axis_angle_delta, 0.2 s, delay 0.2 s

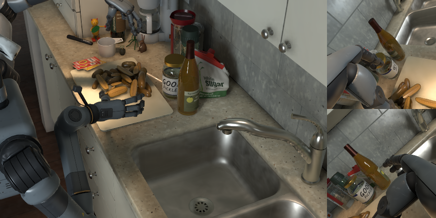R 457 88 1075, 60 77 -21, 79 -62 0, 96, tips 17 -24 116, 30 118 116, 6 119 118, -19 119 114. L 553 325 1195, -1 -1 -100, -79 61 0, 91, tips 17 8 123, 28 -97 126, 6 -102 125, -13 -40 67. Camera -5 -1255 2075, 34 73 -60, 91 -41 1

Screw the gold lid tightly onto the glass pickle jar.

right position: 0.1 0.0 -0.1; rotation: 0.07 0.75 -0.66 0.1; thumb: 0.0 -0.1 -0.1; index: 0.0 0.1 0.0; middle: 0.0 0.1 0.0; ring: 0.0 0.0 0.0
left position: -0.6 0.3 0.3; rotation: 0.48 0.87 0.09 0.7; gripper: 9.2; thumb: 0.0 0.0 0.0; index: 0.0 -0.4 -0.2; middle: 0.0 0.0 0.0; ring: 0.0 0.0 -0.1
